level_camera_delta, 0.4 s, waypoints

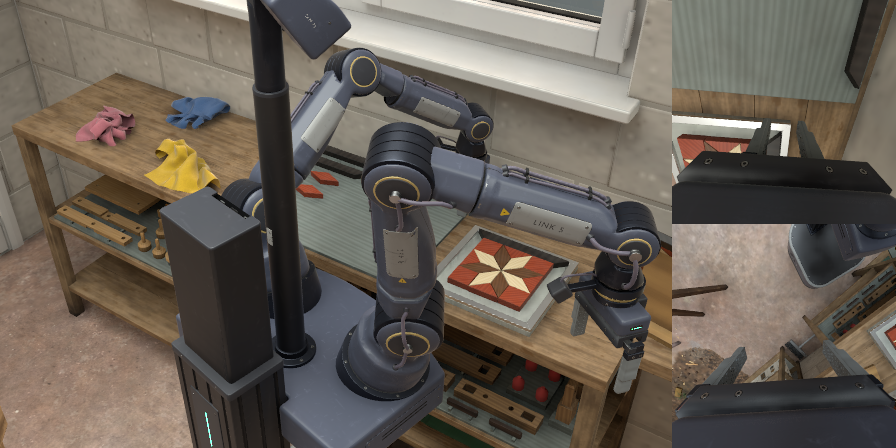R 366 872 836, -1 100 0, -29 0 96, 110. L 276 1096 1531, 0 100 0, 58 0 82, 37. Base. Camera 1174, -2 60 80, 100 3 0

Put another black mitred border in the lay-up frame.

R500500500 L376500609500500500500 B500500500
